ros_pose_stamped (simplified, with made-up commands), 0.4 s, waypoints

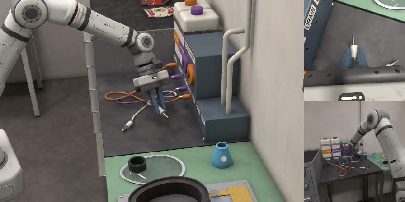R 626 -181 861, 4 -49 -87, -100 -9 1, 14. Base. Camera 9 -1464 1677, 37 80 -48, 90 -44 -4
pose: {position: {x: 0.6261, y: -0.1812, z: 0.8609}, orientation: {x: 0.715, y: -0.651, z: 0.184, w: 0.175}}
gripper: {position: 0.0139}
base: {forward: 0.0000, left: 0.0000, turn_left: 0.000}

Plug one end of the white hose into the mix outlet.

pose: {position: {x: 0.6469, y: -0.1720, z: 0.8639}, orientation: {x: 0.852, y: -0.443, z: 0.245, w: 0.133}}
gripper: {position: 0.0003}
base: {forward: -0.0001, left: 0.0000, turn_left: 0.000}
